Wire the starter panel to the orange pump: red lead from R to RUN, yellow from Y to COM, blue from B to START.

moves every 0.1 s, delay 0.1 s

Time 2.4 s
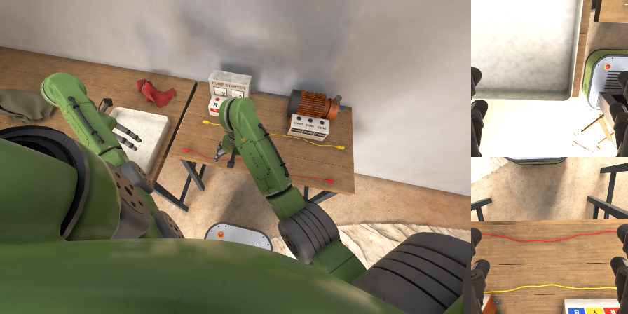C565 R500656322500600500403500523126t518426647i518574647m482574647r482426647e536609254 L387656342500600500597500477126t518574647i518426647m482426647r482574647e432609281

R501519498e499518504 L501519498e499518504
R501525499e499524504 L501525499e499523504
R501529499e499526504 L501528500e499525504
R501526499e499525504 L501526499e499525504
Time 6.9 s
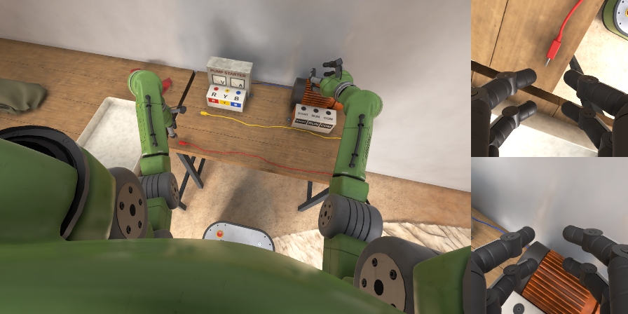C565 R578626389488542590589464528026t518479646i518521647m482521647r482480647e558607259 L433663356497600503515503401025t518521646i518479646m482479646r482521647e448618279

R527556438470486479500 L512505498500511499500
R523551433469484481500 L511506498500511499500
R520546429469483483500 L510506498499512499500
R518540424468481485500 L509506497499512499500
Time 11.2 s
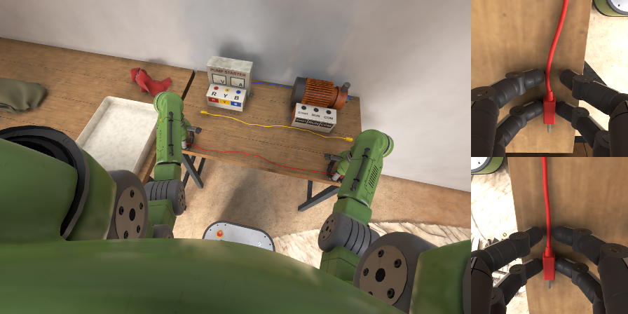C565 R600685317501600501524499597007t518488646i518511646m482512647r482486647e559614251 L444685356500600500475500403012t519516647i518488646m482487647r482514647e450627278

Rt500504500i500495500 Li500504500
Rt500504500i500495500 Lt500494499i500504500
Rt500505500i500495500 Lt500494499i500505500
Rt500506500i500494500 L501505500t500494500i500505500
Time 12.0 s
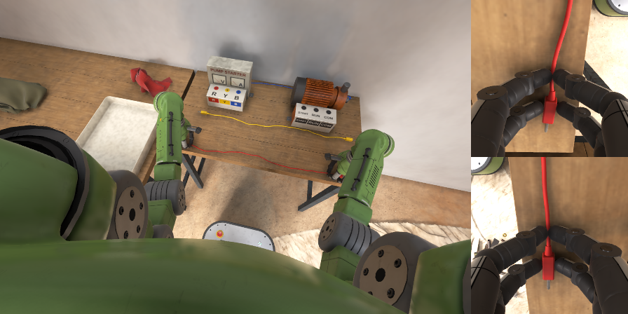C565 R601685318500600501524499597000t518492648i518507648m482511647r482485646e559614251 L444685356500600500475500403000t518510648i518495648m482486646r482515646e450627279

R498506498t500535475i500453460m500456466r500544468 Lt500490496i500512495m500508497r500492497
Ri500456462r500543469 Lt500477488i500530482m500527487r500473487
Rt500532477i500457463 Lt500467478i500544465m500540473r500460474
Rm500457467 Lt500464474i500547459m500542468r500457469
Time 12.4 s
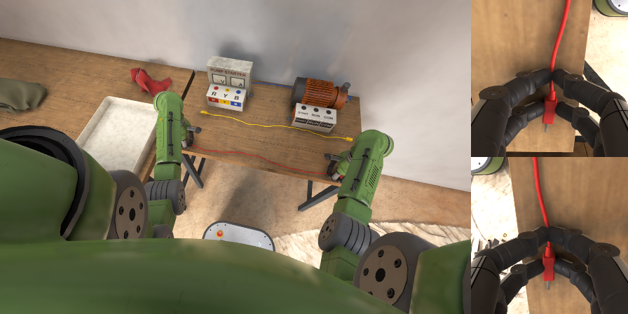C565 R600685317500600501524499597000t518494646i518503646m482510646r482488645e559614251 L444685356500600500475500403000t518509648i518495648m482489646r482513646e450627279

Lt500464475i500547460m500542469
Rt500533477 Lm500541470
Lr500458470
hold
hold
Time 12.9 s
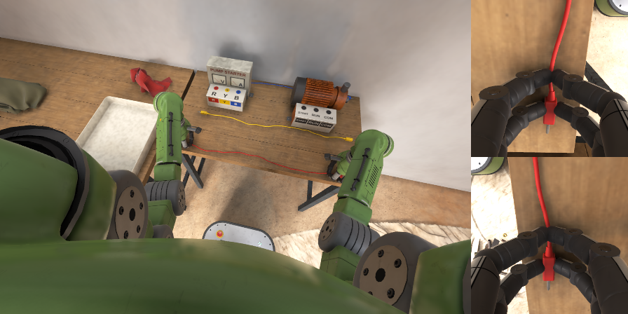C565 R600685317500600501524499597000t518494646i518503646m482510646r482488645e559614251 L444685356500600501475501403000t518508647i518495647m482490645r482512645e450627278

R497490498502502502500 L502491497501498497500
R495475500506505505500 L504476499503495493500
R494461511511508508500e502492498 L507462509505491488500
R493460520514510511500e506494503 L510460518507489484500e494488515
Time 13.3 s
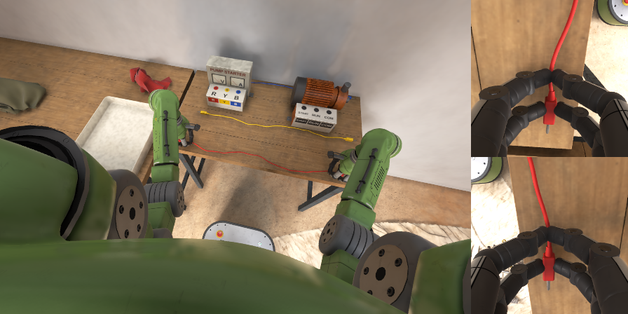C565 R599678317496600506528495596000t518494646i518503646m482510646r482488645e558612248 L445679355507600503480505402000t518508647i518495647m482490645r482512645e449626275

R495465531516511512500e510495509 L514466529508487481500e492491522
R495473538517512513500e512496513 L516474538508486480500e491493525
R495476543517512514500e512497514 L516477542508486480500e491492526
R495478543517512514500 L516478542509487480500
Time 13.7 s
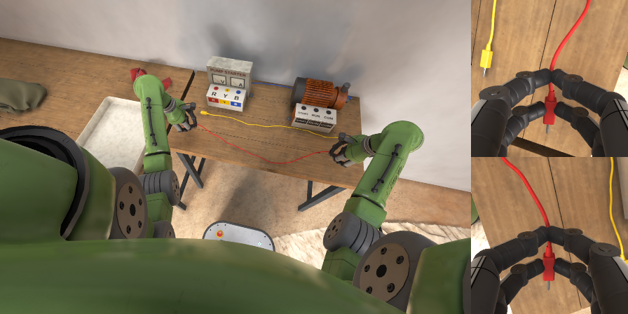C565 R596665332482593531546480587000t518494646i518503646m482510646r482488645e561610250 L452665370531593517502518402000t518508647i518495647m482490645r482512645e447622282

R495480540517512513500 L516480540509486479500
R495481538518513513500 L515481538509486479500
R495483535518513513500 L514484535509486480500
R495486534518513513500 L514487533510486480500
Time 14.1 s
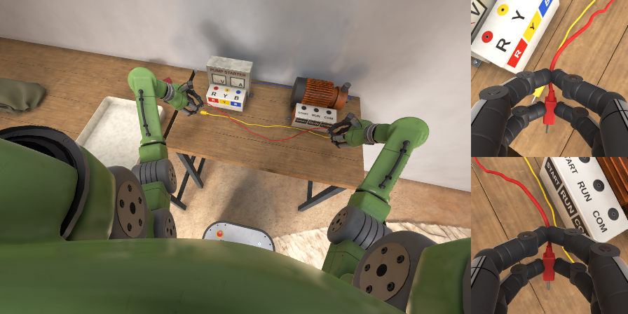C565 R594656350473578556564471571000t518494646i518503646m482510646r482488645e564610253 L459656387552578535527524407000t518508647i518495647m482490645r482512645e444620289

R495490531518512513500 L513491530510486480500
R495492529518512513500 L512493528510486480500
R495494526518513513500 L511494525509486480500
R495497524518513513500 L511497523509486480500
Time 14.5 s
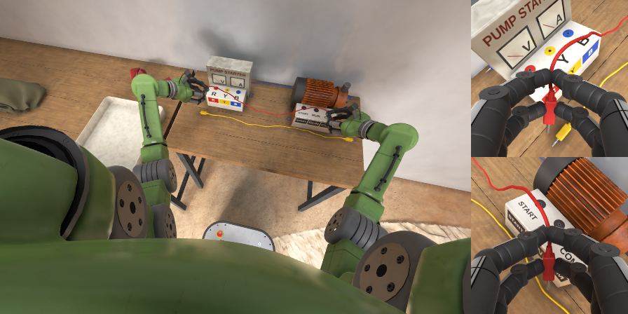C565 R593650364472557577581470551000t518494646i518503646m482510646r482488645e563613253 L465652401562556555552523418000t518508647i518495647m482490645r482512645e443622290

R495500521518513513500 L510500520510485480500
R495501520518513513500 L510502518510485480500
R495503519518513513500 L510502517509486480500
R495503518518512513500 L510503517509486480500
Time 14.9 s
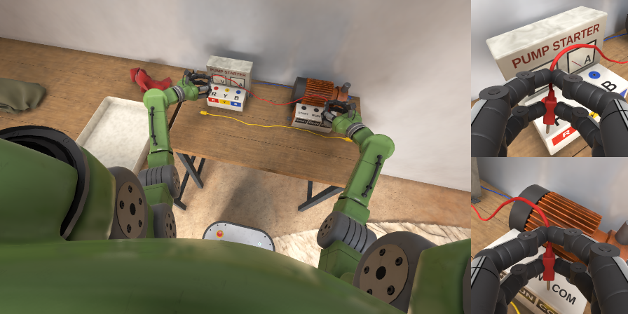C565 R591649375480531593593477528000t518494646i518503646m482510646r482488645e561620251 L470650410562530573572514432000t518508647i518495647m482490645r482512645e445627288

R495504518518513513500 L510504517509486480500
R495506517517513512500 L510506516509486481500
R496508514514511510500 L508508512508488484500
R498509509510508508500 L506510508505490488500
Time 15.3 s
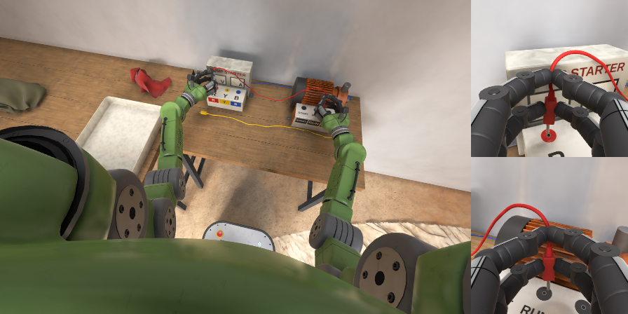C565 R590650383493504600599490507000t518494646i518503646m482510646r482488645e559628252 L473651418552505586586499448000t518508647i518495647m482490645r482512645e448631288

R499506504506504504500 L503506503503494493500
L501502500
hold
R499500498500500500500
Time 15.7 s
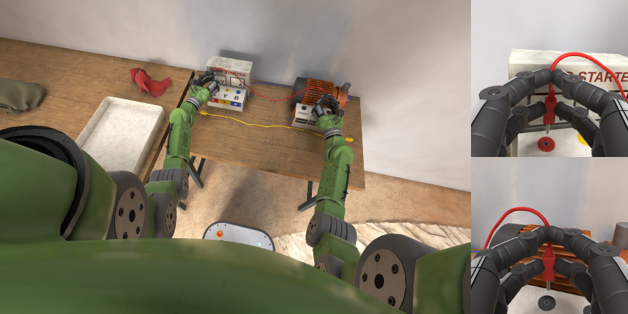C565 R590651385499497600600495501000t518494646i518503646m482510646r482488645e558632254 L474653420545497589589493454000t518508647i518495647m482490645r482512645e450633289

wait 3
L500499498
hold
R500500498 L500500498
R499502498501501501500 L500501499500501500500
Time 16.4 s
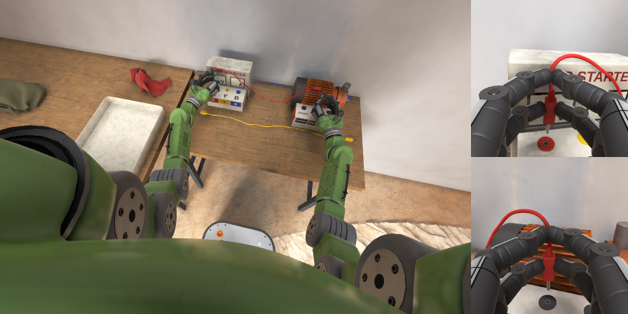C565 R590652385499497600600495501000t518494647i518503646m482510646r482488645e558632254 L474653420546497589589493454000t518508647i518495647m482490645r482512645e450633289

R499505498 L500503499
R500505498 L500504499
R500505498 L500505498
R500505498 L500504498
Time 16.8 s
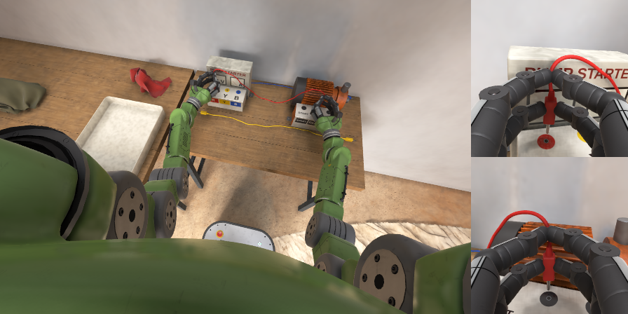C565 R590653385499496600600496500000t518494647i518503646m482510646r482488645e558633254 L474654420546497589588493454000t518508647i518495647m482490645r482512645e450633289

R500505499 L500505498
R500505499 L500505499
R500505499 L500505499
R499505498 L500505498
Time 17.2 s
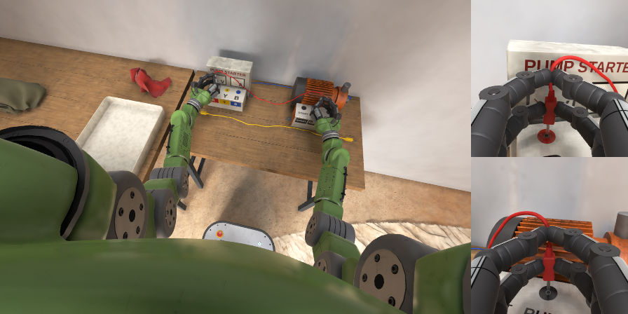C565 R590656385500496600600496500000t518494647i518503646m482510646r482488645e558634254 L474656420546497589588493454000t518508647i518495647m482490645r482512645e450633290

R500505498 L500504498
R500504498 L500504498
R500505499 L500505498
R500506499 L500506498
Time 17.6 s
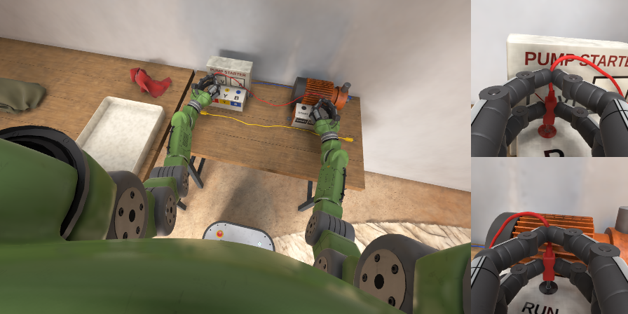C565 R590658385499496600600496500000t518494647i518503646m482510646r482488645e559634255 L474659420546497589588493454000t518508647i518495647m482490645r482512645e450633291

R500507499 L500507498
R500509498 L500507499
R499510498 L500507499
R499508499 L500507498
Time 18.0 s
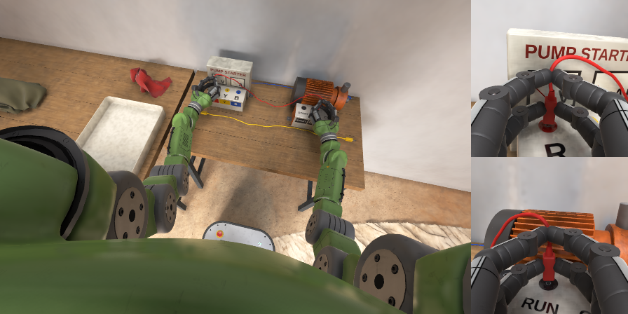C565 R590659385499496600600496500000t518494647i518503646m482510646r482488645e559635256 L474660421546497589588493454000t518508647i518495647m482490645r482512645e450633293

R499510498 L500509498
R500512498 L500511498
R500513499 L500512499
R500515499 L500511499
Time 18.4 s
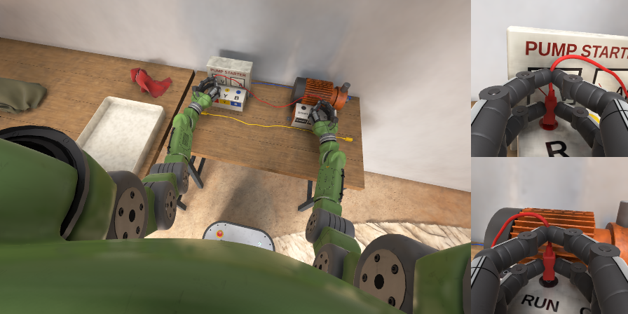C565 R590660386499495600600495500000t518494647i518503646m482510646r482488645e560635258 L474662421546496589588493454000t518508647i518495647m482490645r482512645e450633295

R499516498 L501512498
R499515498 L501514498
R499516498 L500516498
hold
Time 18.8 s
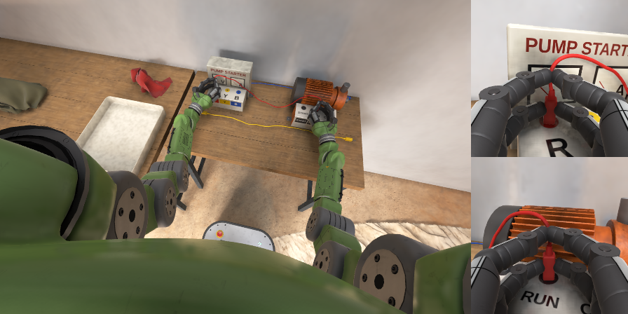C565 R590661387499494600600495500000t518494647i518503646m482510646r482488645e560635259 L475662422546495588588494453000t518508647i518495647m482490645r482512645e450633297

hold
R500509499 L501509498
R500503499 L501503498
R500500498 L500500498
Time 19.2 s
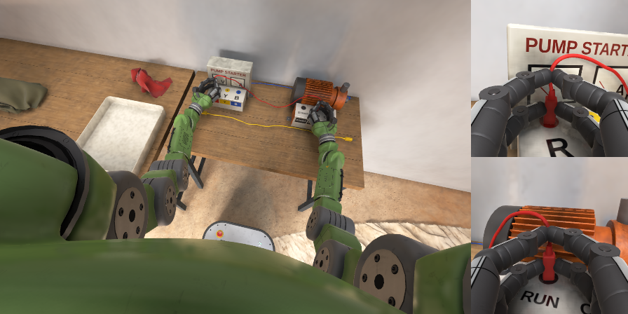C565 R590661387499494600600495500000t518494647i518503646m482510646r482488645e560635260 L475662422546495588588494453000t518508647i518495647m482490645r482512645e450633297

R500498498 L500497498
R500497498
R499498498
R499500498 L500499498
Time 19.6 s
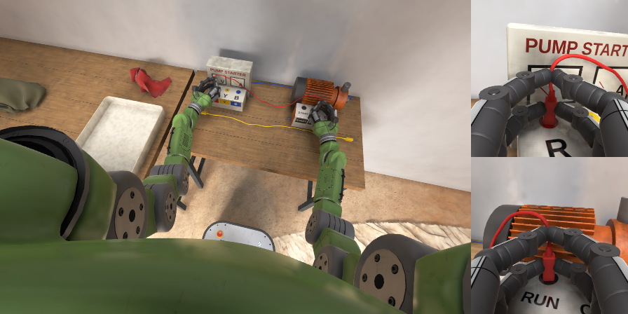C565 R590661385499496600600496500000t518494647i518503646m482510646r482488645e559635256 L474662420546498589588493454000t518508647i518495647m482490645r482512645e449633292

R500501498 L500501498
R500502498
hold
hold
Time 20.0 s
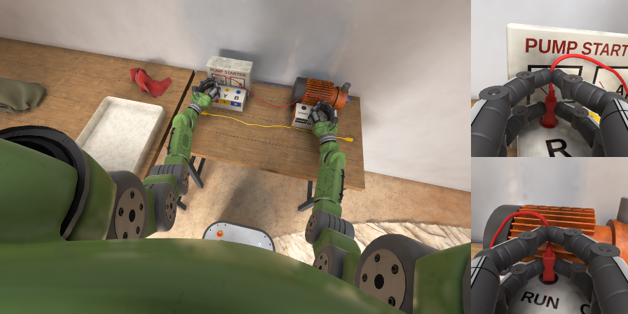C565 R590661385499496600600496500000t518494647i518503646m482510646r482488645e559635256 L474662420546497589588493454000t518508647i518495647m482490645r482512645e449633293

Rt500532477i500457464m500457468r500542470 Lt500466476i500546461
Rt500523485i500468476m500467478r500533480 L500501498t500475484i500535474m500531480r500467480
Rt500504495i500493493m500489493r500512494 Lt500494495i500509492m500510495r500488495
R500501497t500490500i500513500m500506500r500496501 L500501497t500509499i500489499m500493501r500504501
R500501496t500488501i500516501m500509501r500494501 L499501497t500511499i500486499m500491501r500506501
R500501494t500488502i500517502m500509501r500493501 L498501495500500501500t500511501i500485501m500491502r500507501
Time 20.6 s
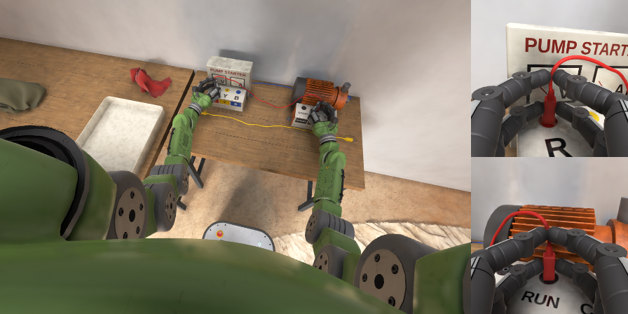C565 R590661384499496600600496500004t518489645i518508645m482513646r482486646e559635256 L474662420546497589588493454005t518512646i518491645m482486646r482514646e449633292

R500496483499499498500t500495501i500508501m500505501r500496501 L492496484500502503500t500504501i500492501m500495501r500504501
R501493471497497496500t500498500r500497500 L486492473500506505500t500503500i500495500m500497500r500504500
R503492468493493494500t500498500i500501500m500502500r500498500 L485490472499511510500t500501500i500498500r500502500
R506491475489490491500 L488491478498516515500
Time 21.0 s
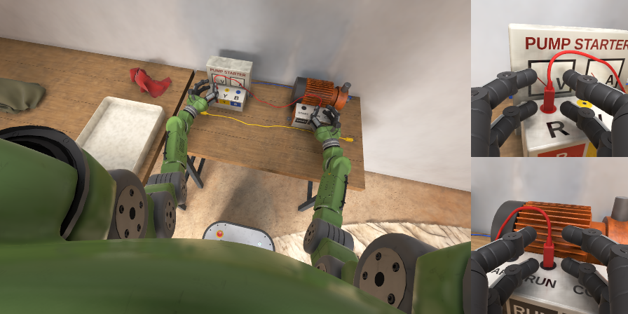C565 R590660376496500600600492504024t518480647i518520646m482520647r482480647e557635249 L471661413551500586586498449025t518520646i518480646m482480647r482520647e448635286

R509494486487489489500t500499500m500501500e510482505 L492494487497518518500e492493509
R510497493486489489500e509488509 L495497494496519518500e487485524
R510497495486489489500e515483515 L496496497496520518500e491486522
R510496495486488489500 L496495495496520519500
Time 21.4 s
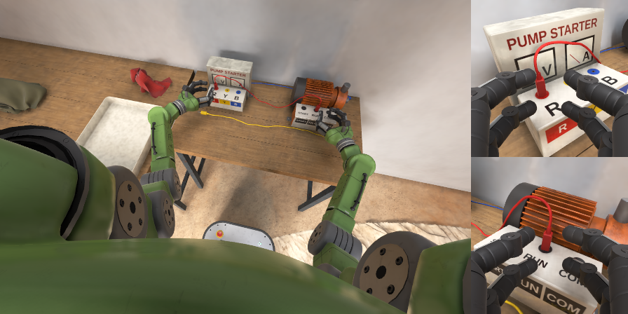C565 R593659371483520597596480521026t518479647i518521646m482521647r482479647e559631247 L468660408569518570569515429026t518521647i518479646m482479646r482521647e444634288

R509496493486488489500 L496496494497519519500
R509495494486489489500 L496495494497519518500
R510497493486489489500 L497496494497519518500
R511497494486489489500 L497496494498519519500
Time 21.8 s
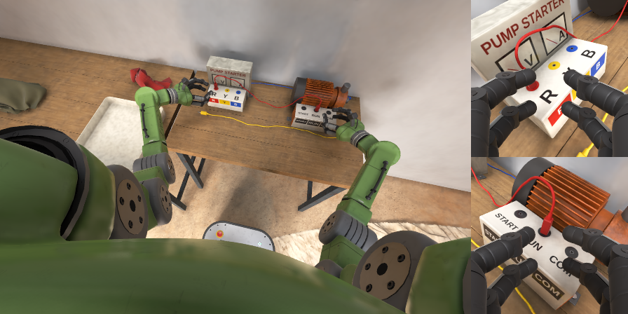C565 R596658369472542587587472541026t518479647i518521646m482521647r482479647e564624253 L467659405577541549542526413026t518521647i518479646m482479646r482521647e440628298

R511499494486489488500 L497498494498519519500
R511500493486489488500e511491515 L497499493499520519500e497468530
R511501492487489489500e510498514 L497500492500520518500e500469528
R512501492487488489500e518479524 L497500491501519518500e500482518
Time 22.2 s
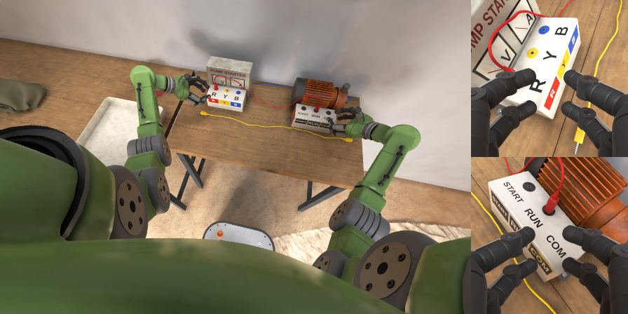C565 R601659365469562572574468559026t518479647i518521646m482521647r482479647e570620259 L465660402574562528508532406026t518521647i518479646m482479646r482521647e438620307

R513503492486488489500 L497503490501519518500
R513502492487489489500 L497502491501519518500
R513506491487489489500 L497504490502519518500
R513506491487489489500 L497505489503519518500
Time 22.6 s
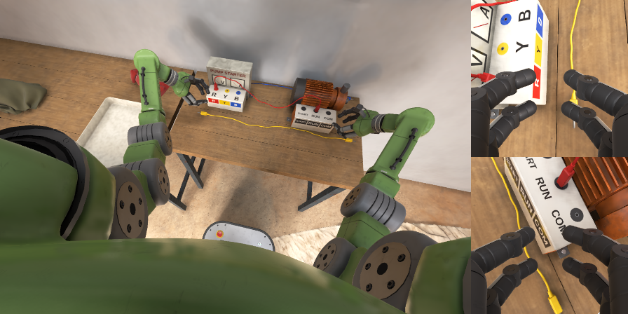C565 R607661362470579553558471576026t518479647i518521646m482521647r482479647e576612266 L463661399561579510474532409026t518521647i518479646m482479646r482521647e439614314

R514506490487489488500 L497506488504520517500
R514507490488490488500 L497506487504520517500
R514508490488490489500 L497507487504520517500
R514508490488490489500 L496507487504519517500
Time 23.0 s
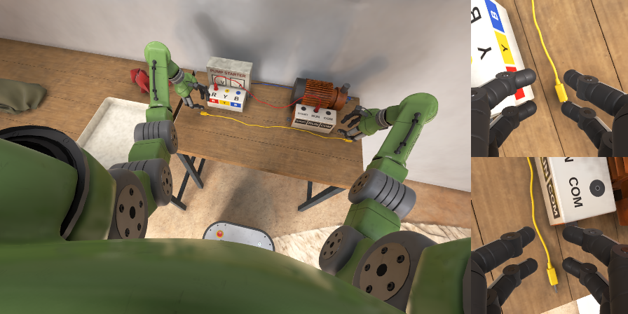C565 R613664358477591534541478589026t518479647i518521646m482521647r482479647e580607273 L461665394541591501443527423026t518521647i518479646m482479646r482521647e444613315

R514508490488489489500 L497508487504519516500
R512510491488489489500 L497509487505520516500
R510512492488490488500 L498511490506520516500
R508515493488490488500 L498514491506519516500
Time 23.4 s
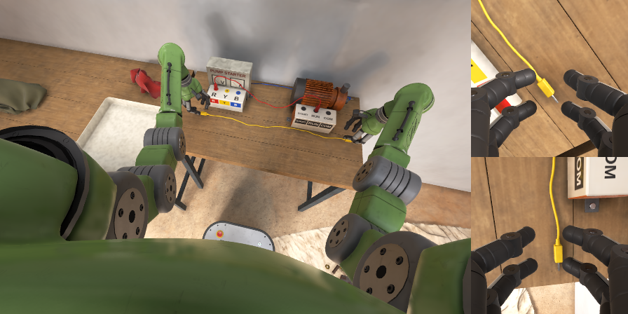C565 R619668354487598514523489597026t518479647i518521646m482521647r482479647e582603280 L459668390519598500418515444026t518521647i518479646m482479646r482521647e449616313

R504515495490491490500 L499516493505516513500
R501514497493493492500 L500515496504512509500
R498509498 L501509498503507505500
R498503498499499498500 L500503499
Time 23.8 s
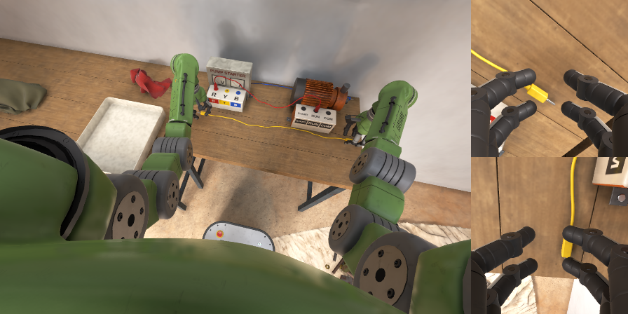C565 R621675352499600500511500599026t518479647i518521646m482521647r482479647e581603285 L458675388502600504407504464026t518521647i518479646m482479646r482521647e453621308

hold
L499500498500500500500
L500499498
hold
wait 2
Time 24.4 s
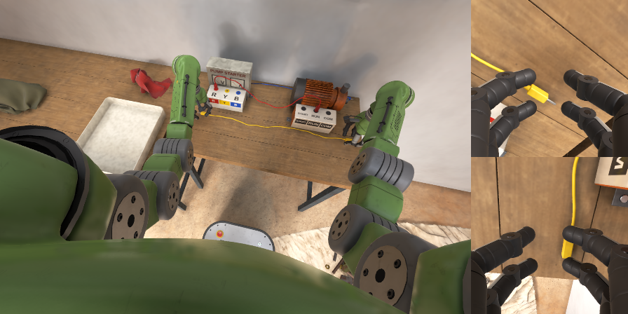C565 R621675352500600500511500599026t518479647i518521646m482521647r482479647e580603285 L459675388502600505406503465026t518521647i518479646m482479646r482521647e454622307

R498499497 L500499498
hold
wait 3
B506500499
B515500498
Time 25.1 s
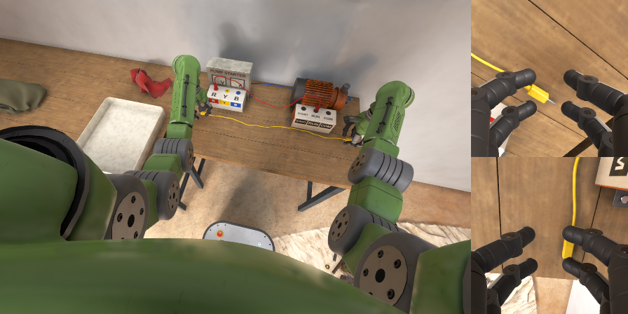C565 R621675352500600500511500599026t518479647i518521646m482521647r482479647e580603285 L459675388502600505406503465026t518521647i518479646m482479646r482521647e454622307

B521500498
B517500498
hold
hold
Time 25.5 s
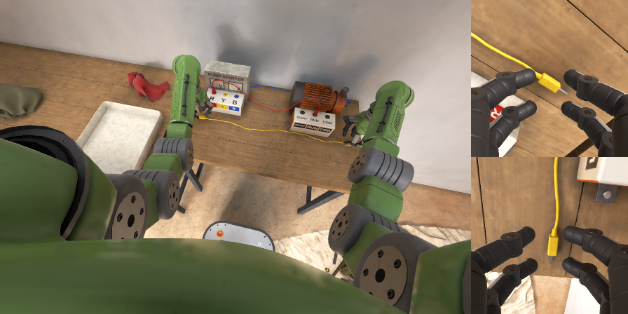C565 R621675352500600500511500599026t518479647i518521646m482521647r482479647e580603285 L459675388502600505406503465026t518521647i518479646m482479646r482521647e454622307

hold
hold
L500501499
hold
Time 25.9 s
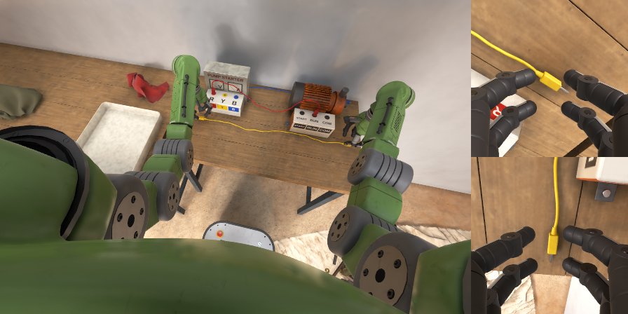C565 R621674353500600500511500599026t518479647i518521646m482521647r482479647e581604286 L459674389502600506407504465026t518521647i518479646m482479646r482521647e454622308

hold
hold
hold
hold
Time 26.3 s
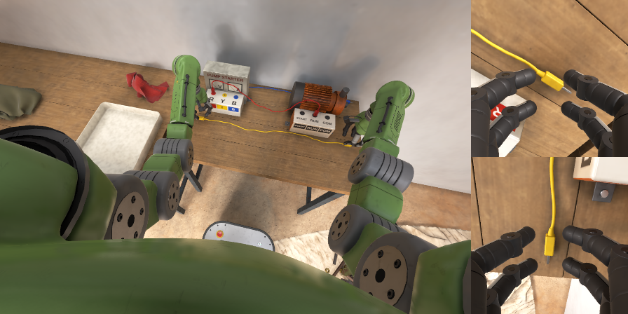C565 R621675352500600500511500599026t518479647i518521646m482521647r482479647e580603284 L459675388502600505406503465026t518521647i518479646m482479646r482521647e454622306

L499499498500493500500
R498500499500501500500 L498500500499485500500
R498500499500502500500 L496500500499478500500
R498499499500503500500 L495500500499474500500
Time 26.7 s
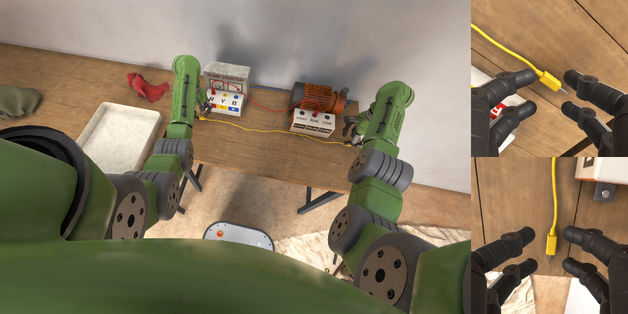C565 R621675352500600500511500599026t518479647i518521646m482521647r482479647e580603285 L458675388501600505410503456026t518521647i518479646m482479646r482521647e454622307

R498499498 L495500499499472500500
R498499498500502500500 L496499499499472500500
R498499498500503500500 L495499500499472500500
R498499499501503500500 L495500500499472499500
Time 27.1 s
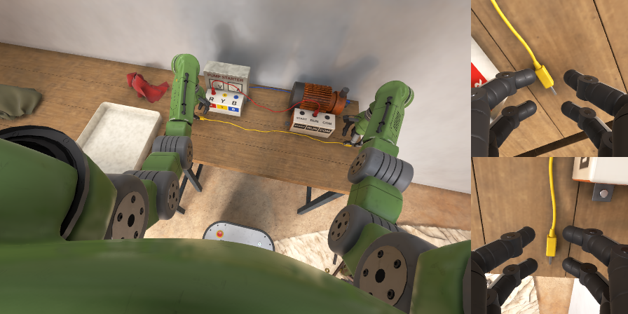C565 R620675353500600500515500599026t518479647i518521646m482521647r482479647e580603285 L456675389500600503434502425026t518521647i518479646m482479646r482521647e454620309

R497500498501502500500 L495500499499472499500
R498499498500502500500 L495500499500472499500
R498499498500503500500 L495499499500472500500
R498499498 L495500499499473500500
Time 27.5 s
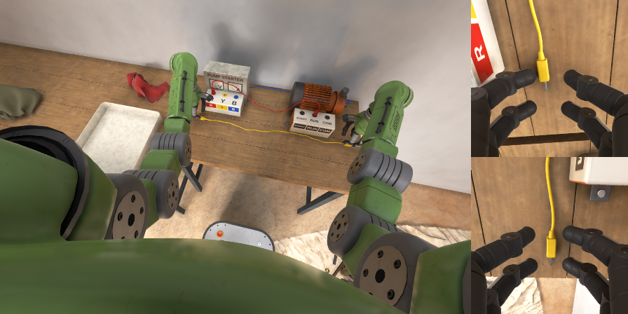C565 R620675353500600500518500598026t518479647i518521646m482521647r482479647e580603285 L455675389500600502469501405026t518521647i518479646m482479646r482521647e453618310

R498500499500502500500 L496499500499477499500
L497499499499482499500
R498499498500501500500 L498500498500490500500
hold
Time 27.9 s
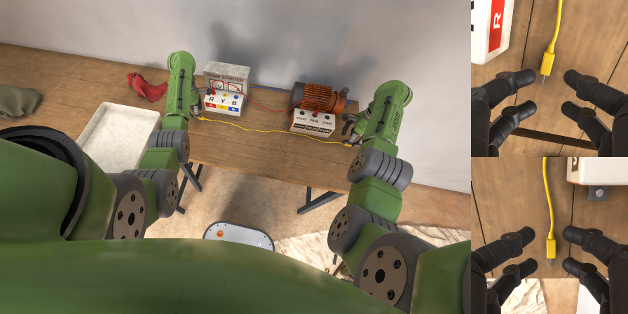C565 R620675353500600500521500598026t518479647i518521646m482521647r482479647e580603285 L453675390500600500502500400026t518521647i518479646m482479646r482521647e452616311

hold
hold
L501508498
L501517499
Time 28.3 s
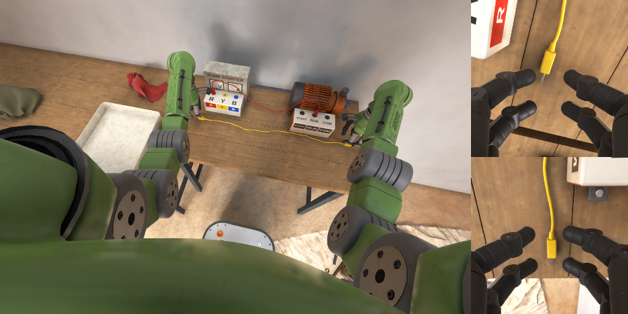C565 R619675353500600500522500598026t518479647i518521646m482521647r482479647e580603285 L453675390500600500505500400026t518521647i518479646m482479646r482521647e452617311

R499500498 L501521498
L500518498
L500516498
L500513498
